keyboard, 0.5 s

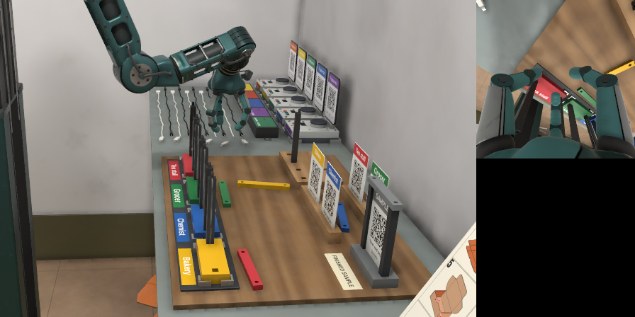R -11 503 1541, 0 100 1, 37 1 -93, 52, tips 0 -35 153, 30 17 152, -29 17 153. Base. Camera 633, 2 36 93, 100 -5 0

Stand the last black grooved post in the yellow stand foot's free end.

> d105 f20 s3 e36
